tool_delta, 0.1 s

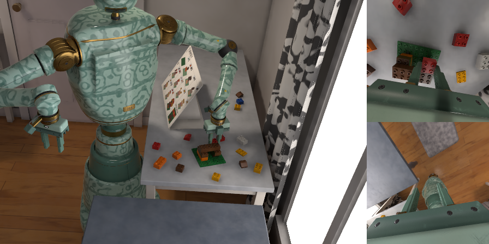R -390 955 1089, 0 100 0, -96 0 29, 45. L 232 1202 1466, -1 100 1, 95 0 30, 30. Base. Camera 1265, 4 60 80, 100 -7 0

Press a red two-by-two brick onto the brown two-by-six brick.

R500499500500500500500 L501500502500500500490 B500500500
